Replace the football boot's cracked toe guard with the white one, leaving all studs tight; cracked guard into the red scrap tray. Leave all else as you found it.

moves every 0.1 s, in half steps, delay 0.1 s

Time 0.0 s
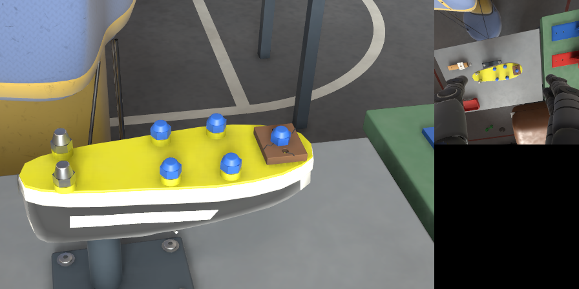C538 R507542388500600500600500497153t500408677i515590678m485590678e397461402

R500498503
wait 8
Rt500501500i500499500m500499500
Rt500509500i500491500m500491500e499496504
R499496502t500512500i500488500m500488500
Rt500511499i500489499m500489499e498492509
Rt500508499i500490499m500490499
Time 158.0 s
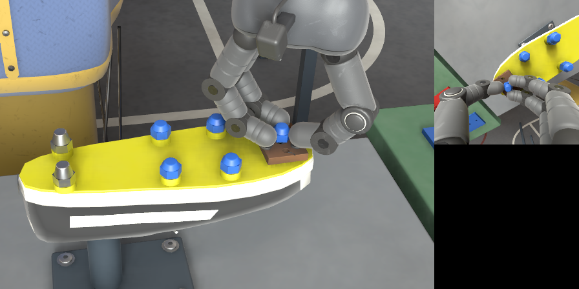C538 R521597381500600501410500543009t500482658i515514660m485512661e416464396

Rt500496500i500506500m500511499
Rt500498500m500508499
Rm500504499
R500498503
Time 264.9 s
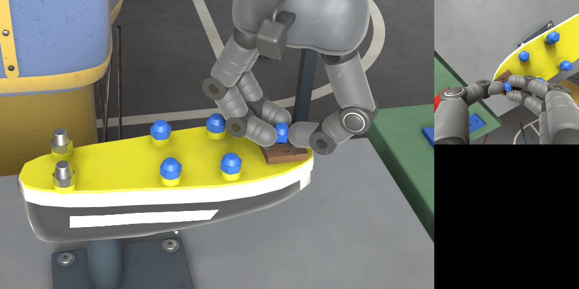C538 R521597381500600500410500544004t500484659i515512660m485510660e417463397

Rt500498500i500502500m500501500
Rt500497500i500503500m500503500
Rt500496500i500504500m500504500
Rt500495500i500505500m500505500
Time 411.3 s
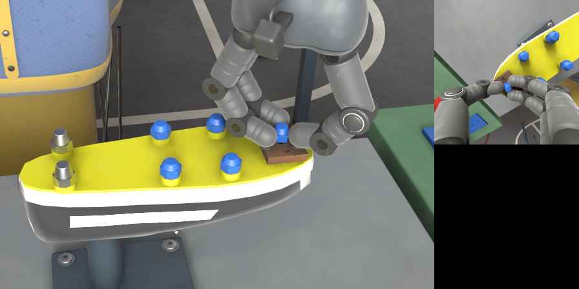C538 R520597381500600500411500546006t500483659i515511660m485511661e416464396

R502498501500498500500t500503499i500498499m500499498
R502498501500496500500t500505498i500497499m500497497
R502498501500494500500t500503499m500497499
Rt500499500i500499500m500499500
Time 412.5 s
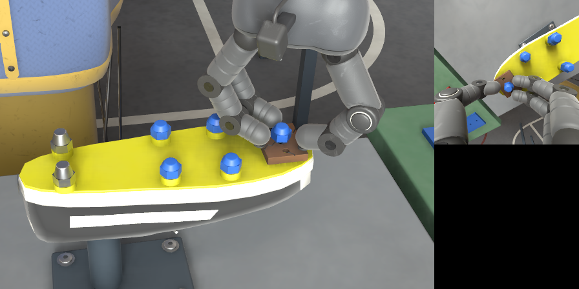C538 R521597381500600500410500543021t500478658i515520660m485521660e416464396

hold
Rm500499500
R498498503499502502500
R498498503499504502500t500505501i500496500m500496500
R498498503500504500500i500495500m500495500
Ri500495500m500495500
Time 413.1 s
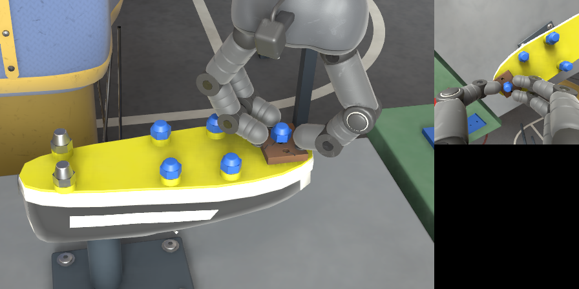C538 R520597381500600500411500545015t500481659i515518660m485518660e416464396

Rt500504500i500495500m500495500
Ri500495500m500495500
R500498503t500499499i500495500m500495500
Ri500495500m500495500
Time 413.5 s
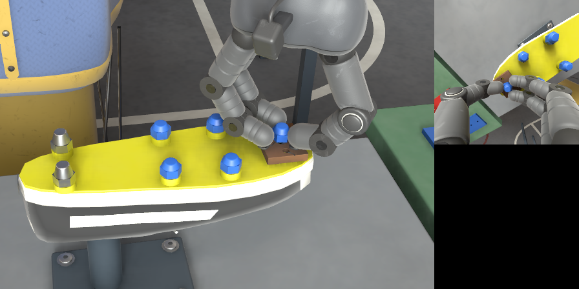C538 R520597381500600500411500545008t500483659i515513660m485513660e416464396

Ri500495500m500495500
Rt500501500i500499500m500498500
R502498501500498500500t500503499i500499499m500499499
R502498501500496500500t500505498i500498498m500498498
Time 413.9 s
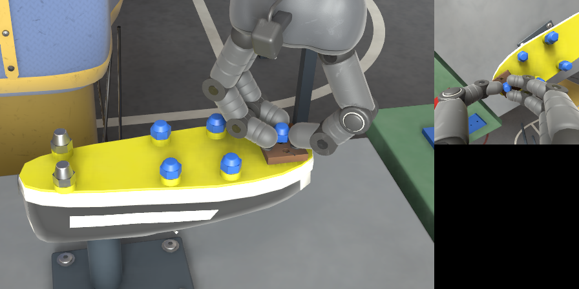C538 R520597381500600500411500545006t500482658i515510661m485511661e416464396

Rt500503498
R500498503500498500500t500500499i500499500m500499500
Rt500498501i500501501m500501501
Rt500496501i500503501m500502501
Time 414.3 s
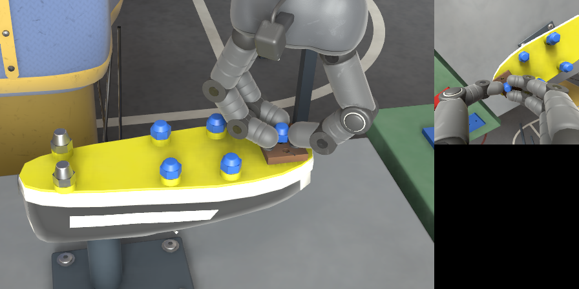C538 R520597381500600500410500543006t500483658i515510660m485511661e416464396

Rt500495500i500504500m500504500
Rt500495500i500505500m500505500
Rt500496500i500510499m500510499
Rt500499500i500508499m500507499
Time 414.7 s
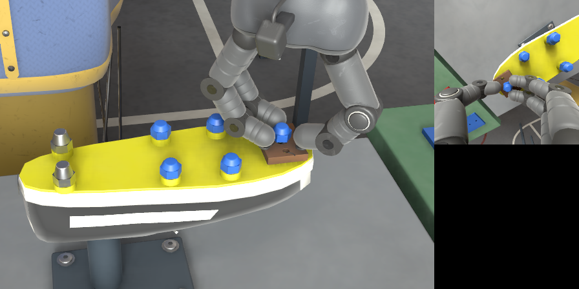C538 R520597381500600500410500543017t500477658i515516660m485517661e416464396

R499498502i500505500
Rt500501500m500501500
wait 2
R502498501500502500500
R502498501500504500500t500504500i500496500m500496500
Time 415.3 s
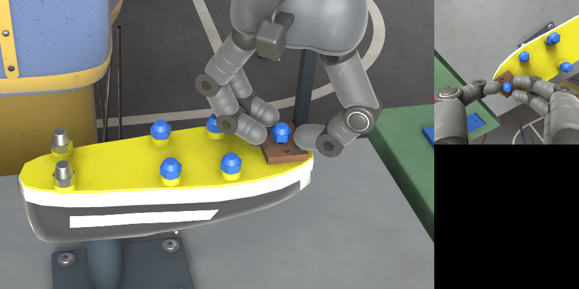C538 R520597381500600500410500543021t500478658i515521660m485521660e416464396

R500498500500504500500t500505500i500495500m500495500
Ri500495500m500495500
Rt500503500i500495500m500495500
Rt500503500i500495500m500495500
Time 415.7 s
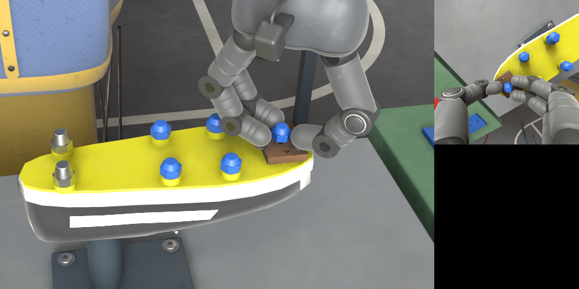C538 R520597380500600500411500545012t500482658i515516660m485516660e416464396

R500498503t500503500i500495500m500495500
Rt500504500i500495500m500495500
Rt500498500i500495500m500494500
Rt500498500i500499500m500494499
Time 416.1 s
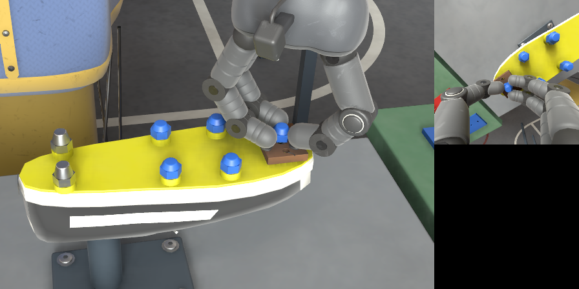C538 R521597380500600500411500545005t500485659i515511661m485513661e416464396

R500500503500498500500t500502499i500499499m500498498
R502500501500496500500t500505498i500498498m500498497e505498507
Rt500504498m500498498e505496507
Rt500500499i500499500m500499500
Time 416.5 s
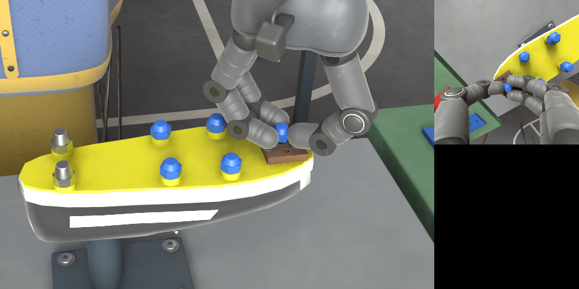C538 R521597381500600500410500544004t500485658i515510660m485512660e417463397

R499498502500498500500t500497501i500501501m500500501
Rt500496501i500502501m500501501
Rt500495500i500504500m500503500
Rt500495500i500505500m500505500
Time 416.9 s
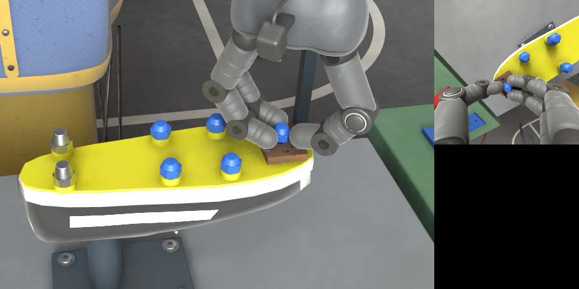C538 R520597381500600500410500543008t500482659i515511661m485512661e417463397

Rt500495500i500511500m500510500
Rt500499500i500508499m500510499
Ri500506499m500508499
Ri500501500m500503500
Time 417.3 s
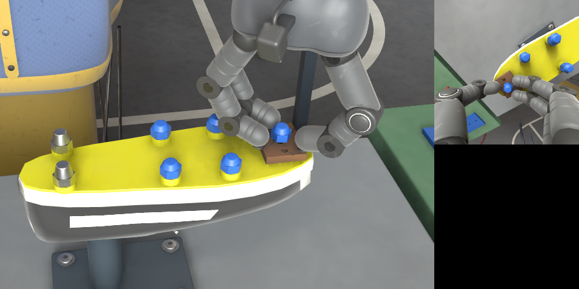C538 R520597380500600500410500543021t500477659i515520660m485522660e417463397

Rm500499500
Rm500497500
R500496503498504499500
R500496503498506499500t500504500i500496500m500496500
R500496503500504500500i500495500m500495500
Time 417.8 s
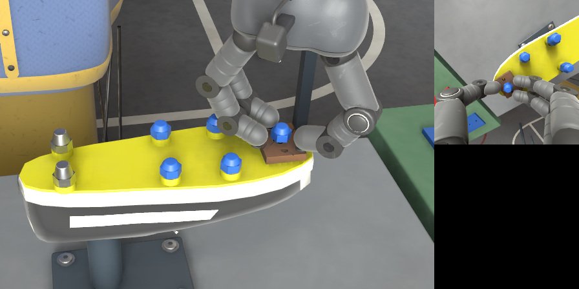C538 R521597380500600500410500544021t500478659i515521660m485521660e417463397

R500498503t500504500i500495500m500495500
R500498503500502500500t500503500i500495500m500495500
Rt500503500i500495500m500495500
R499498502t500503500i500495500m500495500
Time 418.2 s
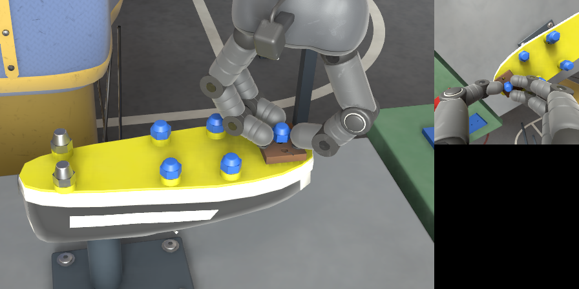C538 R521597381500600500411500546010t500483659i515515660m485515660e416463397

Rt500504500i500495500m500495500
Rt500499500i500494500m500498500
Rt500500499i500499499
Rt500502498i500498498m500498499
R500498503499498502500t500505497i500498497m500497498
R500498503499496502500t500504498
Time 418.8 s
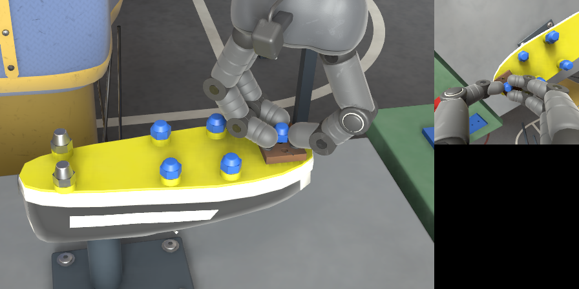C538 R521597381500600500411500546005t500484659i515511661m485512660e416463396

R500498503500494500500t500504498i500497498m500497498
Rt500502499i500498499m500498499
Rt500499500i500500501m500500501
Rt500498500i500502500m500502500
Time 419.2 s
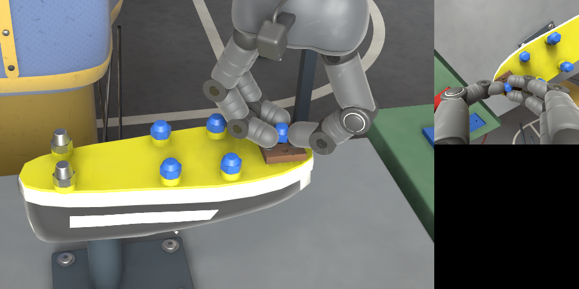C538 R521597381500600500410500543005t500484658i515511660m485512660e417463397

Rt500497500i500503500m500503500
Rt500496500i500504500m500505500
Rt500494500i500509500m500509500
Rt500496500m500507500
Ri500505500m500504500
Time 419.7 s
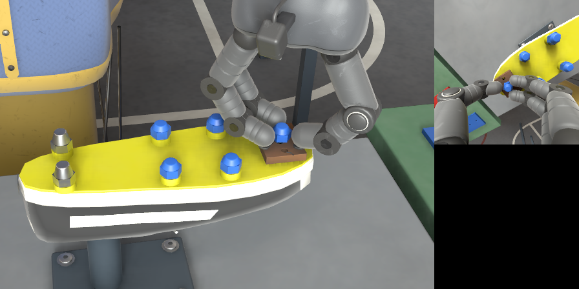C538 R521597381500600500410500543014t500480658i515516660m485517660e417463397

hold
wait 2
R499498502500502500500
R500498500500504500500t500506500i500495500m500496500
R500498500500504500500m500495500
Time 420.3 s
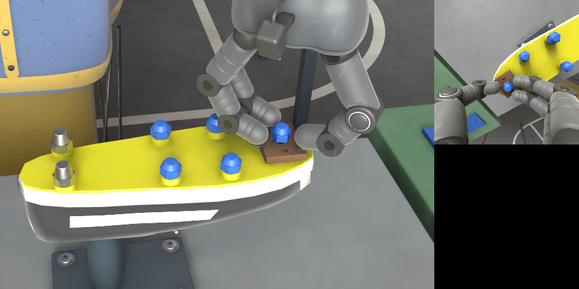C538 R521597381500600500410500544020t500478658i515521660m485520660e417463397

Rt500506500i500495500m500495500
R499498502500502500500i500495500m500495500
Rt500503500i500495500m500495500
Rt500498500i500495500m500495500
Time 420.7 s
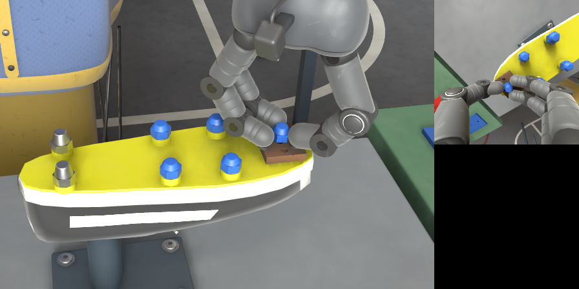C538 R521597380500600500411500546007t500484659i515513660m485514660e417463396

Ri500495500m500495500
Ri500495499m500494499
R500498503500498500500t500501500i500499499m500497499
R502498501500496500500t500503499i500499498m500498498
Rt500504498i500498498m500497497
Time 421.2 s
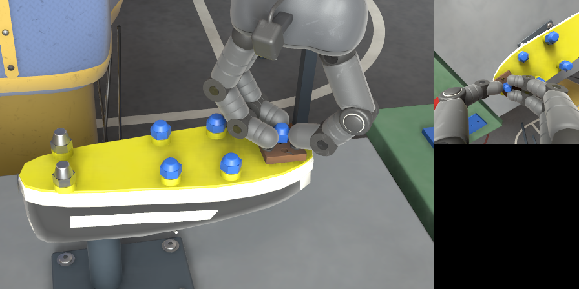C538 R520597381500600500411500545006t500482658i515510660m485511661e416463397

R502498501500496500500m500497498
Rt500500499i500499500m500499500
Rt500498501i500501501m500500501
Rt500496501i500502501m500502501
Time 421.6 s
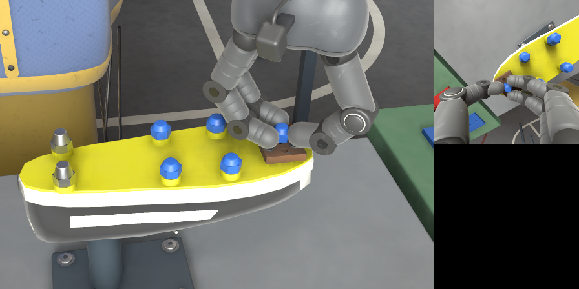C538 R520597381500600500410500543004t500484658i515510660m485512660e417463397

Rt500495501i500504500m500503500
Rt500495500i500505500m500505500
Rt500496500i500511499m500509499
Rt500499500i500508500m500509499
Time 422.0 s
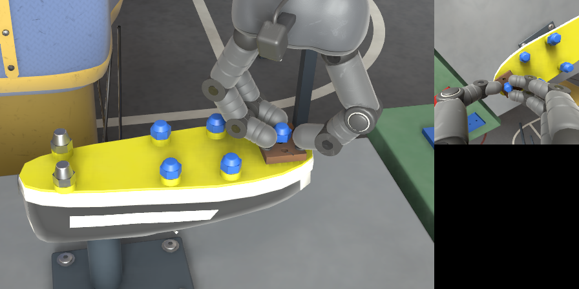C538 R521597380500600500410500543013t500479659i515514660m485515661e417463397

Ri500505500m500505499
Ri500501500m500501500
Rm500498500
hold
R498498503500502500500m500499500
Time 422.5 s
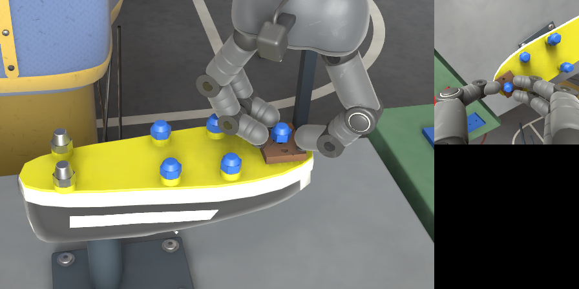C538 R521597380500600500410500543021t500478659i515521660m485521660e417463397

R498498503500506500500t500504500i500496500m500496500
Rt500505500i500495500m500495500
Ri500495500m500495500
R500498503t500503500i500495500m500495500
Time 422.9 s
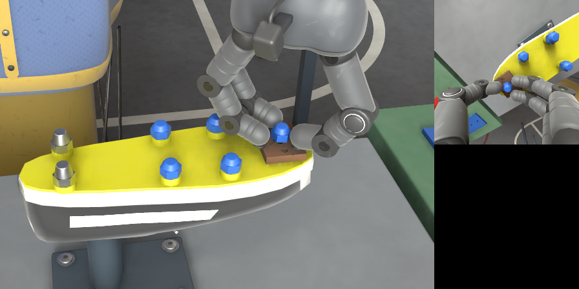C538 R520597381500600501411500545012t500482659i515517660m485516660e416463396

Rt500503500i500495500m500495500
Rt500503500i500495500m500495500
Rt500498500i500495500m500495500
Ri500495500m500495500
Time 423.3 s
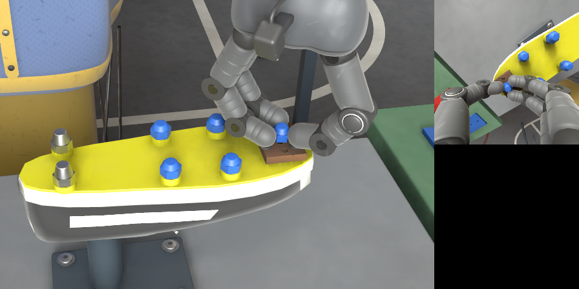C538 R520597381500600501411500546006t500484659i515511660m485512661e416463396

Rt500501499i500500499m500499499
Rt500504498i500499498m500499498
R502498501497498500500t500506498i500498498m500498498
Rt500505498i500497498m500496498
R500496503500496500500i500496499
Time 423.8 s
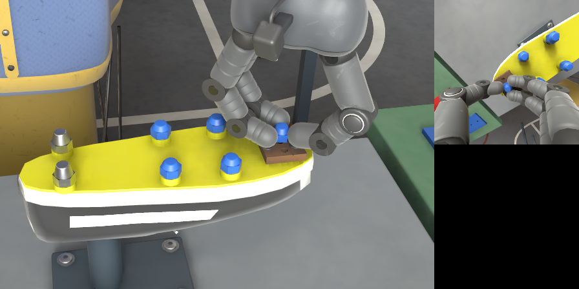C538 R520597381500600500411500545004t500484658i515511659m485511660e417463397

Rt500502499i500498499m500498499
R499498502t500499500i500501500m500501500
Rt500498500i500502500m500502500
Rt500497500i500503500m500503500
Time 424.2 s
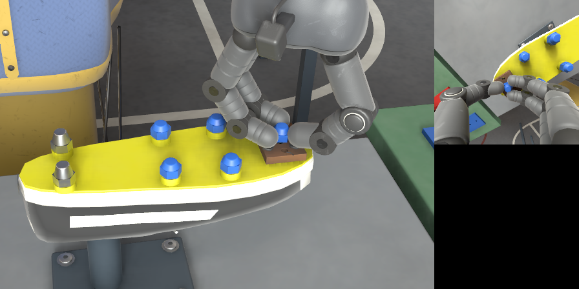C538 R520597381500600500410500543006t500483658i515511660m485512660e417463397

Rt500496500i500504500m500505500
Rt500494500i500509500m500509500
Rt500497500m500508500
Ri500505500m500505500
Rm500501500
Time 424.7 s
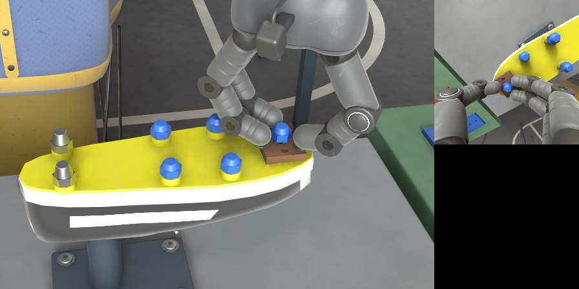C538 R520597381500600500410500543019t500478658i515519660m485519660e417463397

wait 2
R500498503500502500500
R502498501500504500500t500505500i500496500m500496500
R502498501500504500500i500495500m500495500
Rt500505500m500495500
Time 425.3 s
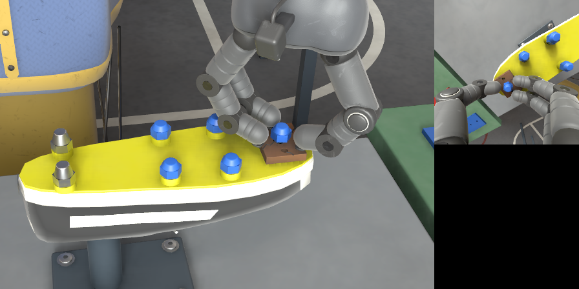C538 R521597381500600500411500545016t500481658i515519660m485519660e417463397

Rt500503500i500495500m500495500
Rt500503500i500495500m500495500
Rt500503500i500495500m500495500
Rt500498500i500495500m500495500
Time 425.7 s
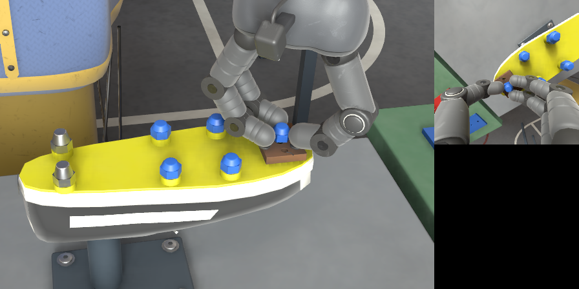C538 R521597381500600500411500545007t500484659i515514660m485514660e417463396

Rt500498500i500501500m500495500
Rt500501499i500499499m500499499
R500498503500498500500t500504498i500498498m500498498
R500498503500496500500t500505497i500496498m500497497
Rt500503499i500498499m500498499
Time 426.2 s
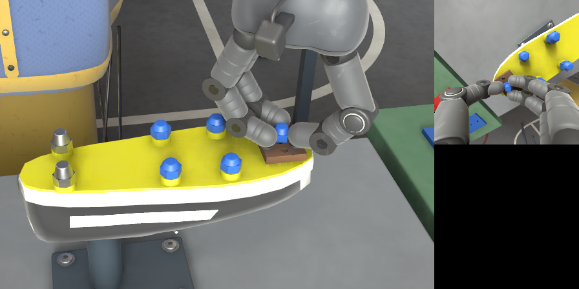C538 R521597381500600500411500545005t500485658i515512660m485511660e417463397

R499496502500498500500t500500501i500499500m500499500
Rt500498501i500501501m500501501
Rt500497500i500503500m500503500
Rt500496500i500504500m500504500
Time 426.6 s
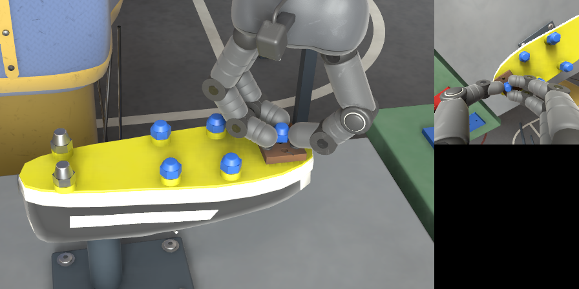C538 R521597381500600500410500543006t500483659i515512660m485512661e417463397

Rt500495500i500505500m500505500
Ri500507500m500509500
Rm500506500
hold
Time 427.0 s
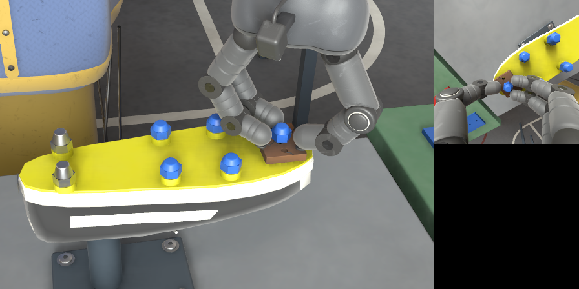C538 R521597381500600500410500543018t500478659i515518660m485519661e417463397

hold
hold
R500500503500502500500
R502500501500504500500t500506500i500496500m500495500
Rt500507500i500495500m500494500
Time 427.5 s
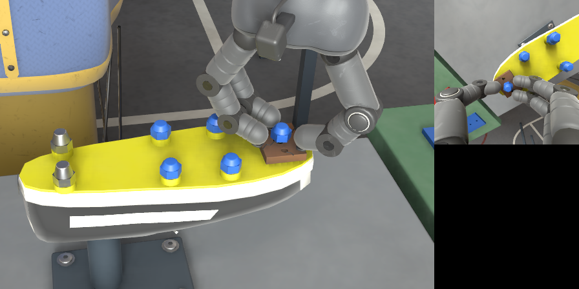C538 R521597381500600500411500545019t500479659i515520660m485520661e417464396

R499498502498502499500i500495500
Rt500504500i500495500m500494500
Rt500503500i500495500m500494500
R500498503t500498500i500495500m500494500
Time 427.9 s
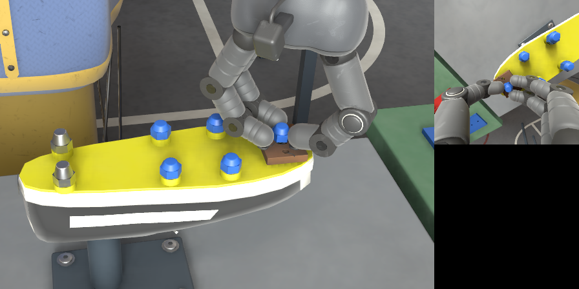C538 R521597381501600500411501545007t500485659i515515660m485514661e416463396

Ri500495500m500494499
Rt500501499i500500499m500498499
Rt500504498i500499499m500498498
R502498501500498500500t500506497i500498498m500497497
R502498501499496502500i500496498m500496497
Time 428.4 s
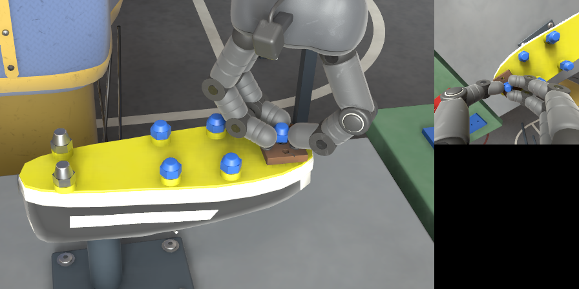C538 R521597381501600500411500545004t500485658i515512660m485511660e416463396

R500498503499496502500t500503498i500497498m500496498
Rt500501500i500499500m500499500
Rt500498500i500501500m500501500
Rt500497500i500503500m500503500
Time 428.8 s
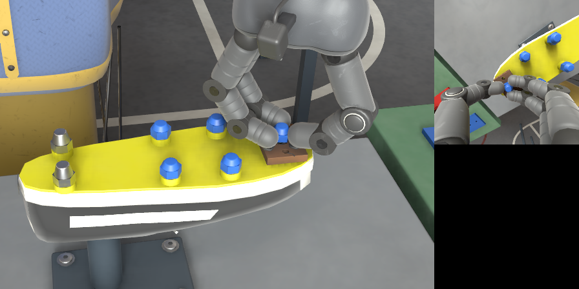C538 R521597381500600500410500543005t500485659i515512660m485512660e417463397

Rt500496500i500504500m500504500
R499498502t500495500i500505500m500505500
Ri500508500m500509500
Rt500497500i500506500m500506500
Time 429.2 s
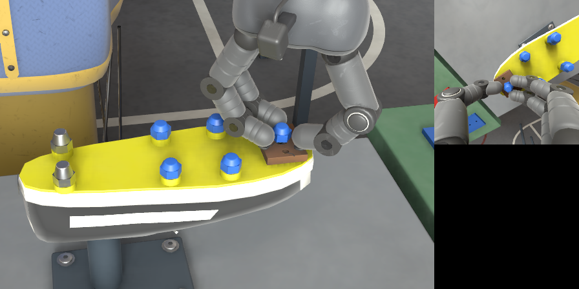C538 R521597381500600500410500543014t500480659i515516660m485516660e417463397

Ri500503500
hold
hold
R500498503500502500500
R500498503500504500500t500505500i500496500m500495500
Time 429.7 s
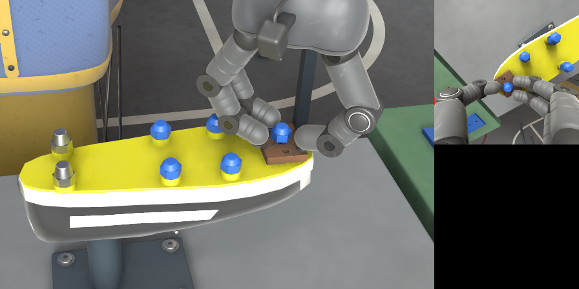C538 R521597381500600500410500544020t500478659i515521660m485521660e417463397

R499498502500504500500t500506500i500495500
Ri500495500m500495500
Rt500504500i500495500m500495500
Rt500503500i500495500m500495500
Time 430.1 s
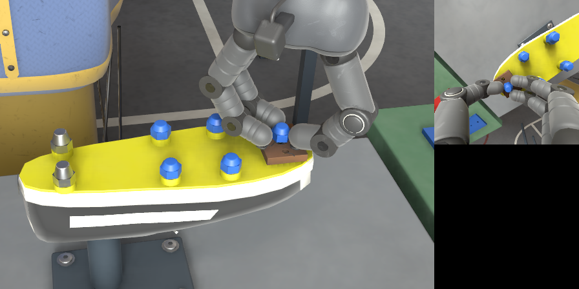C538 R521597381500600500411500545010t500483659i515516660m485516660e417463397

Rt500498500i500495500m500495500
Ri500495500m500494499
Ri500499500m500494499
Rt500502499m500499499
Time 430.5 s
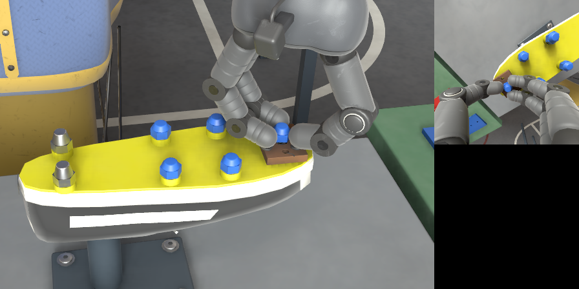C538 R520597381500600500411500545006t500482659i515511660m485510661e417463397

Rt500504498i500499498m500498498
R502498501500498500500t500506497i500497498m500497497
Rt500503499i500498499m500497498
R502496501500496500500t500503499i500498499
Rt500501500i500499500m500498500
